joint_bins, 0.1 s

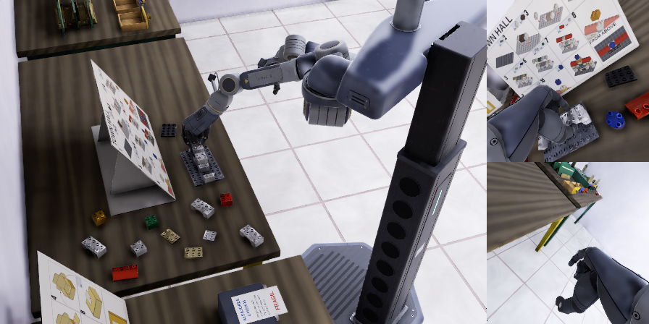R joints 29 37 -66 94 4 -87 56, 535 -127 83, 0 0 -100, 96 -29 0, 45, tips 12 6 122, 15 88 123, 6 44 74, -10 40 66, -22 39 59. L joints -55 76 110 84 -107 -39 49, 525 232 59, 2 2 -100, -43 -90 -2, 15, tips 15 -26 124, 16 -67 125, 6 -44 62, -10 -42 56, -22 -41 51. Torso joints 572. Base. Camera -474 1129 1243, 48 -54 -69, -74 -67 1

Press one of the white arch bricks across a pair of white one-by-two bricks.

128 128 128 128 128 128 128 122 128 128 128 128 128 128 128 128 128 128 128 128 128 128 128 128 128 128 128 128 128 128 0 128 128 128 128 128 128 128 128 128 128 128 128 128 128 128 128 128 128 128
